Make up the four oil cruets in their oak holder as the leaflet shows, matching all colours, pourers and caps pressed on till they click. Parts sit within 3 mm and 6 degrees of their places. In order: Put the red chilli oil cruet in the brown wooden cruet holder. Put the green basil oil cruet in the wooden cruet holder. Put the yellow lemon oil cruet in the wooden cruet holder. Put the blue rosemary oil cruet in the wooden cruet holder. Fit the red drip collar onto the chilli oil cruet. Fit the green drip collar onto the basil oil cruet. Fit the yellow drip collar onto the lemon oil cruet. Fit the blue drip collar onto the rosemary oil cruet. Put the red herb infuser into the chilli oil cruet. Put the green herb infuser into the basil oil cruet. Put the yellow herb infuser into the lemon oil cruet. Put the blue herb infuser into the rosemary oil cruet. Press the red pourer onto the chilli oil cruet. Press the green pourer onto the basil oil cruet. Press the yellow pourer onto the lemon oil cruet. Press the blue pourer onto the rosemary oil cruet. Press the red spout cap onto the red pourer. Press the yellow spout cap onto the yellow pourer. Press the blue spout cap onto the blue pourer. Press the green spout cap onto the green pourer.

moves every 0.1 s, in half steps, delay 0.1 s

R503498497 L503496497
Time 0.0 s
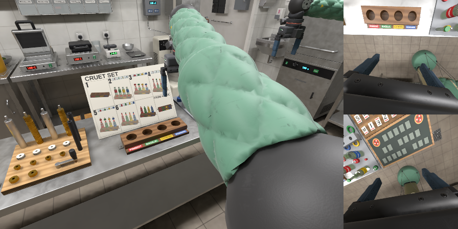C533 R639562476500600500596500527110e765524473 L507571388500600500596500527110e523534264

B501502503
B503509509
B506517518
B508526527
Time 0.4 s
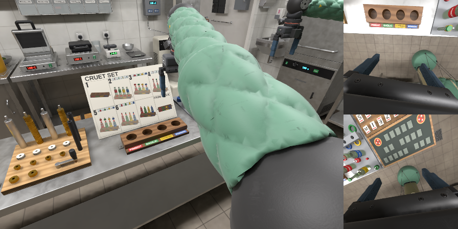C533 R632561475500600500596500529110e756524475 L502570383500600500596500529110e521534259

B510534536
B512541543
B514546548
B514548551
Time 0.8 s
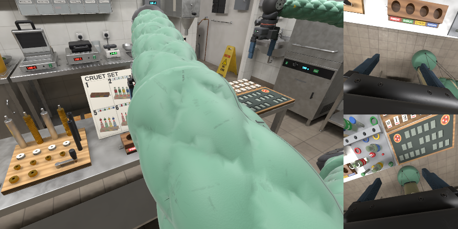C533 R596562467500600500591500540110e720524482 L478571360500600500591500541110e513535239

R507496500 B514550553
B515550553
B514548550
B514546549
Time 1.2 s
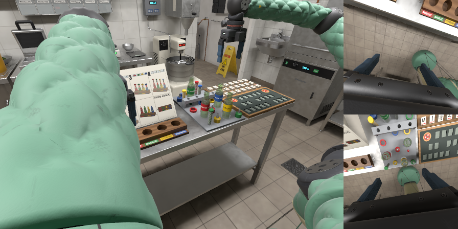C533 R554562450500600500584500554110e675524484 L454570326500600500584500554110e507534212

B512539541
B510533535
B508526527
B505516517
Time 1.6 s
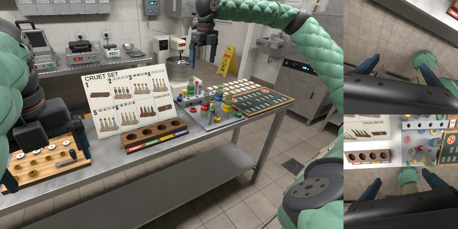C533 R527562435501600500578499562110e644524482 L440571301501600500578499562110e505534194

B502508509
hold
hold
hold
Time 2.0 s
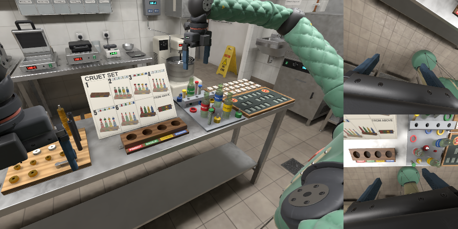C533 R524561433500600500577500564110e640524481 L439570298500600500577500564110e505534191

hold
hold
hold
hold
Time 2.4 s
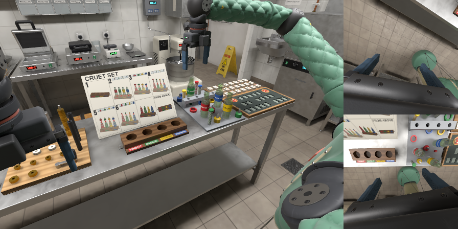C533 R523562432501600500577500564110e639524481 L438571298500600500577500564110e505534191

hold
hold
hold
E493500
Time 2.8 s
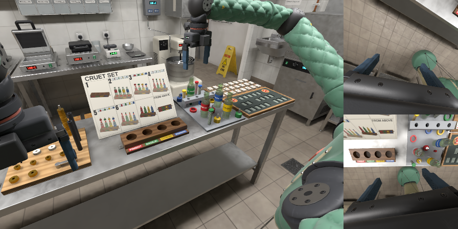C533 R523562433500600500577500564110e639524481 L439571298500600500577500564110e505534191

E470500
E438500
E409500
E396500
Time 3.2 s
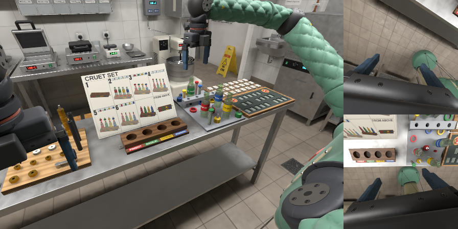C533 R523562433500600500577500564110e639524481 L439571298500600500577500564110e505534191

E405500
E434500
hold
hold
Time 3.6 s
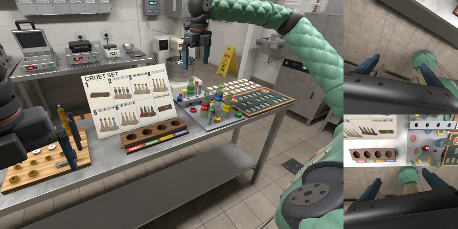C533 R523562433500600500577500564110e639524481 L439571298500600500577500564110e505534191

hold
hold
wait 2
R506490502
R512486508500502500460
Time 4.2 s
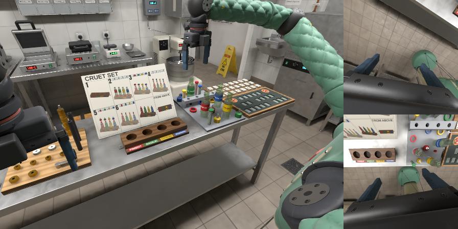C533 R523562433500600500577500564110e639524481 L439571298500600500577500564110e505534191

R527500524500508500460
R542524537500512500460
R554550551500516500460e553530528
R557568556500516500476e558536531
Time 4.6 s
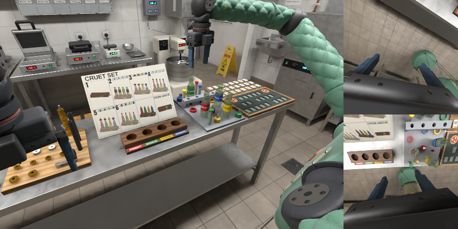C533 R529564438500600500581500559056e648527485 L439571298500600500577500564110e505534191

R556580555500516500500e556542531
R549584547501514501500
R539582537501512501500
R531578528500510500500
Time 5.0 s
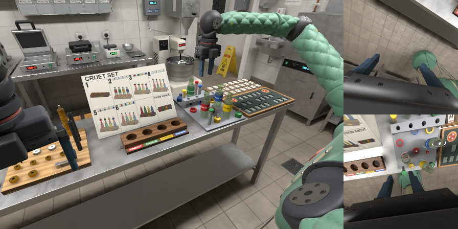C533 R540581449500600500587500550042e660537491 L439571298500600500577500564110e505534191

R521570519e512534516
R512556508500502500500e502524510
R506536502
R503520500
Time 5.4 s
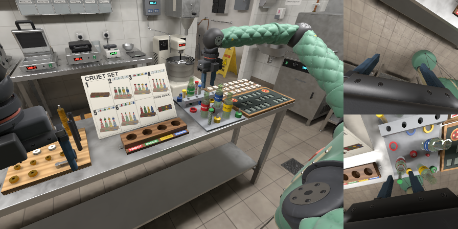C533 R543596453500600500589500546042e663542493 L439571298500600500577500564110e505535191

R503506500
hold
R503498500
hold
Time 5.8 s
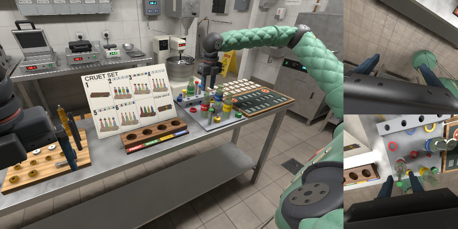C533 R543598453500600500589500546042e663543494 L439571298500600500577500564110e505534191

hold
hold
R506496500
hold
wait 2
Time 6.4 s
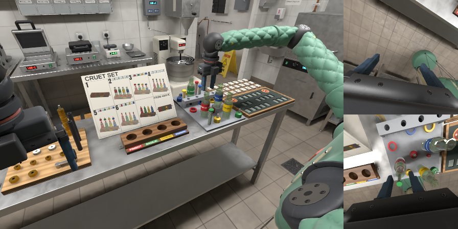C533 R543597453500600500589500546042e663543494 L439571298500600500577500564110e505534191

R501518499
R500540497500502500500
R501550499
R503546500e489518506
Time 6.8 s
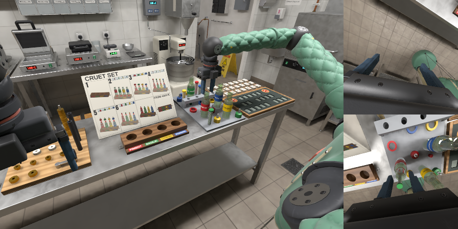C533 R543604452500600500589500546042e662546495 L439571298500600500577500564110e505534191

R503534500
R504516498
hold
R503500500
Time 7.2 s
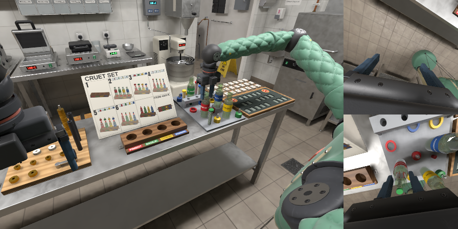C533 R543609453500600500589500545042e662548495 L439571298500600500577500564110e505534191

R503498500499500501460
R503498500499500501460
R503496500500500500460
R503496500500500500468
